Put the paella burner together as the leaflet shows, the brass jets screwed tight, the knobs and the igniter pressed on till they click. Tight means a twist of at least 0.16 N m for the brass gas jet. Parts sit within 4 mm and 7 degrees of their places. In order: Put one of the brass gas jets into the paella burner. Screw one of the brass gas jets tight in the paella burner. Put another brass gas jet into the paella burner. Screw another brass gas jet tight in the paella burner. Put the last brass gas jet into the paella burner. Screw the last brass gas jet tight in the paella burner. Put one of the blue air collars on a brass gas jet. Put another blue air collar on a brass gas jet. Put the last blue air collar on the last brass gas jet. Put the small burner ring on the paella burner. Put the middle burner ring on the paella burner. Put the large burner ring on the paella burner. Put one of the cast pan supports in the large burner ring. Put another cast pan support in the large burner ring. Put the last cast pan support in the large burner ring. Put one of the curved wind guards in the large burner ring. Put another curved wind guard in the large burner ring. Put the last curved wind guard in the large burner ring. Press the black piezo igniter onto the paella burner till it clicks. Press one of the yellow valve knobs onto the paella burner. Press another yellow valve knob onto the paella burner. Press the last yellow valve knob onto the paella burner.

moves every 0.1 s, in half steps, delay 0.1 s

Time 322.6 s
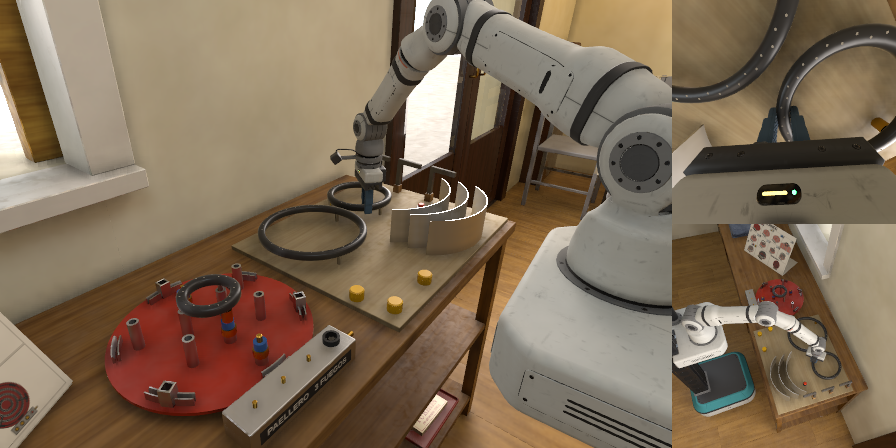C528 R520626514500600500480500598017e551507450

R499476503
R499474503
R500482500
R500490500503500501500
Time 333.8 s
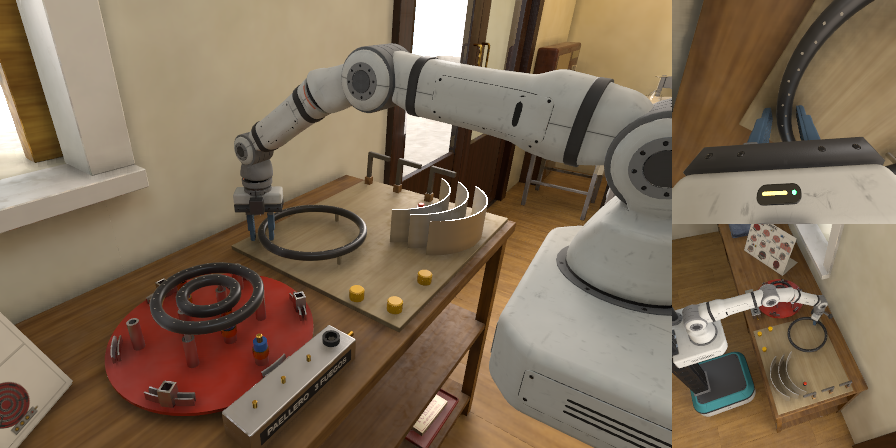C528 R453630480500600501600500503034e516526428

hold
R500500500500500500466
R500500500
hold
hold
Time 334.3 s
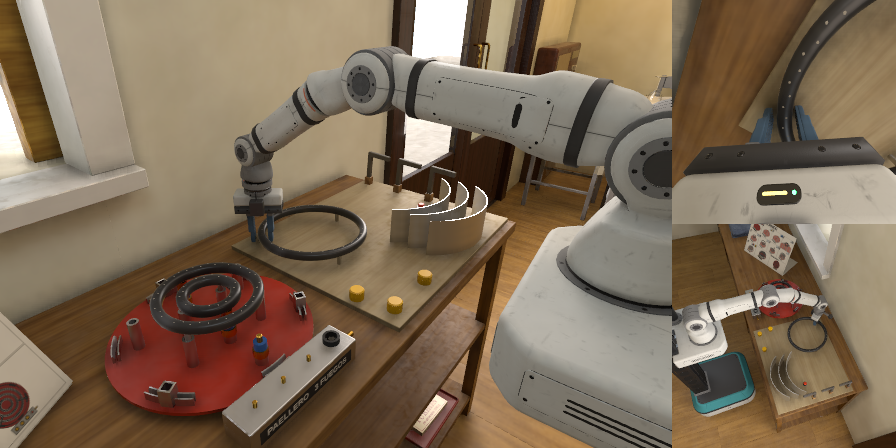C528 R453630480500600501600500503027e516527428

hold
hold
R500496500500500500500
R500490500
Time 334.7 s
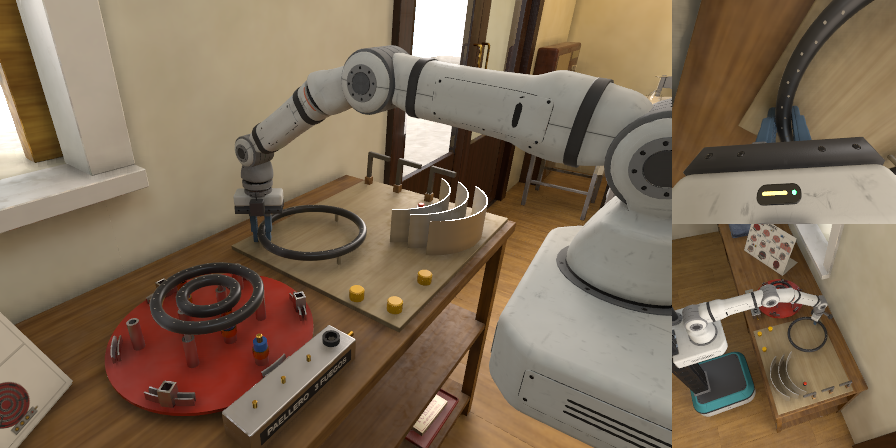C528 R453630480499600501600500503020e516527428

R500480500
R502474499
R502474499
R502480499500500496500
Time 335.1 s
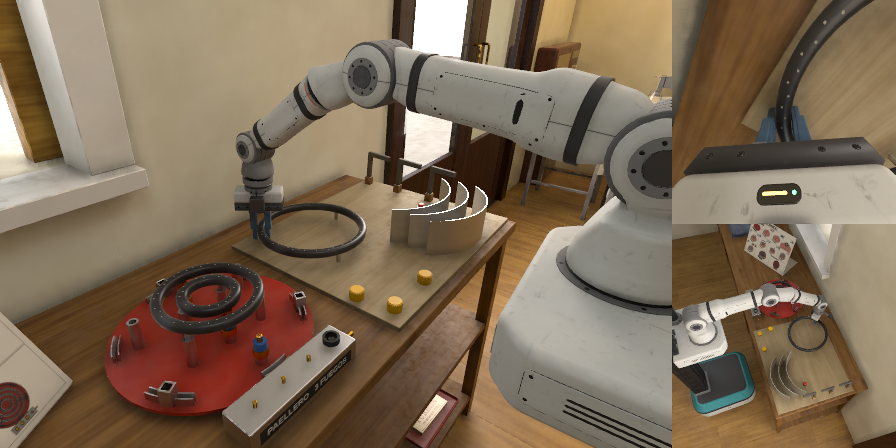C528 R453628481498600501600502503020e517524428

hold
R502494499500500496500
hold
hold
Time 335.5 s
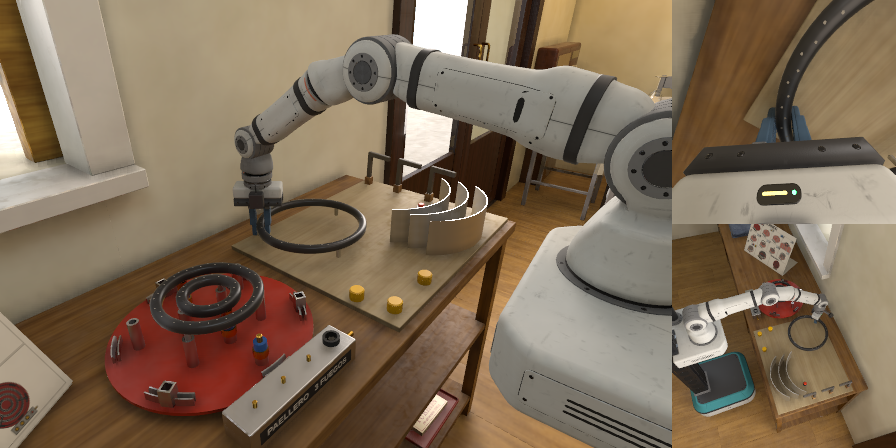C528 R453626481499600501600501503020e517523427

R504498498500500496500
hold
R502486499
R502466499
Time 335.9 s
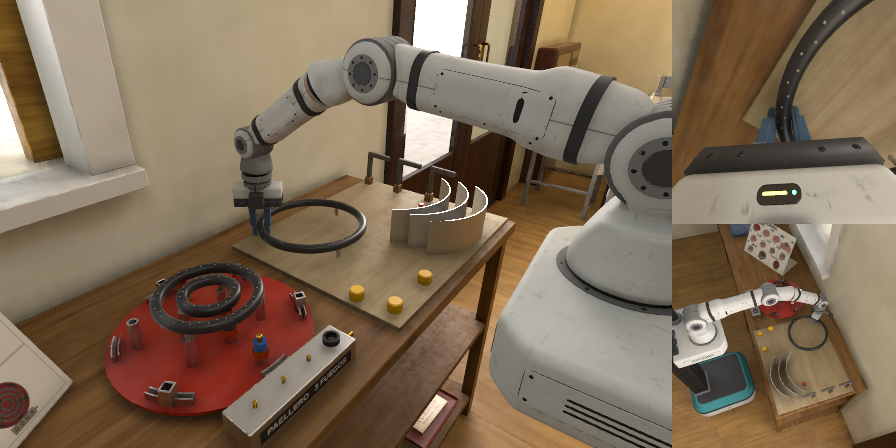C528 R453626480499600501600501503020e517524427

R501444493501498497500
R499426485500494496500
R494420470500488496500
R492426455500480496500
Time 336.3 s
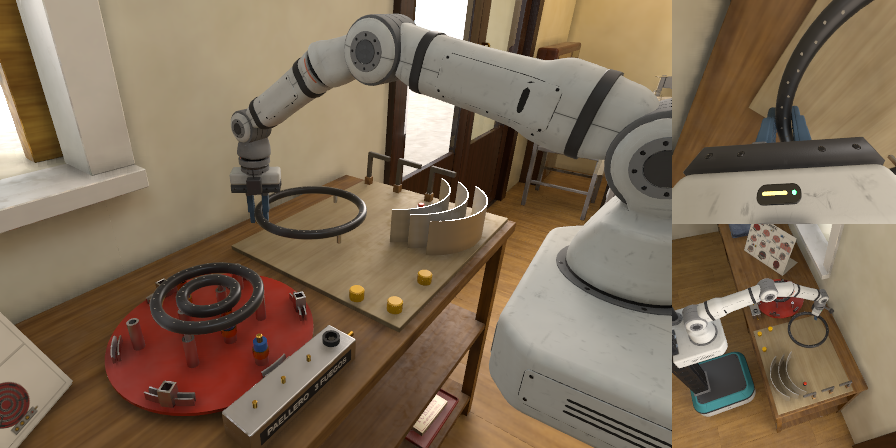C528 R453614479500600501600500505020e517516426

R490442434500470496500
R488456410498462496500
R488470388498452496500
R491482371500442496500
